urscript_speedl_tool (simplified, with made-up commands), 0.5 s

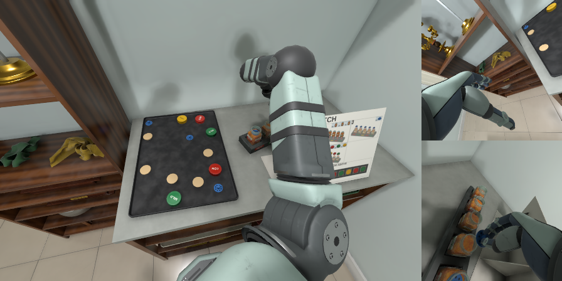R 286 460 576, 0 100 0, 100 0 6, 6, tips 13 30 105, 20 48 105, 5 48 105, -8 35 51. L -383 319 33, 0 100 0, 62 0 -78, 81, tips 13 10 103, 18 -89 104, 3 -89 105, -11 -90 102. Base. Head -39 49. Camera 640, 0 75 66, 100 0 0

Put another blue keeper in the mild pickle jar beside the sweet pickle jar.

right: speedl(in_tool([-0.002, -0.001, 0.032, 0.00, 0.00, 0.00]), a=5)
right: rq_move(255)
right: set_thumb([0.000, 0.000, 0.000])
right: set_index([0.000, 0.000, 0.000])
right: set_middle([0.000, 0.000, 0.000])
right: set_ring([0.000, 0.000, 0.000])
left: speedl(in_tool([0.000, 0.000, 0.000, 0.00, 0.00, 0.00]), a=5)
left: rq_move(0)
left: set_thumb([0.000, 0.000, 0.000])
left: set_index([0.000, 0.000, 0.000])
left: set_middle([0.000, 0.000, 0.000])
left: set_ring([0.000, 0.000, 0.000])
set_base([0.000, 0.000, 0.000])
set_head([0.00, 0.00])
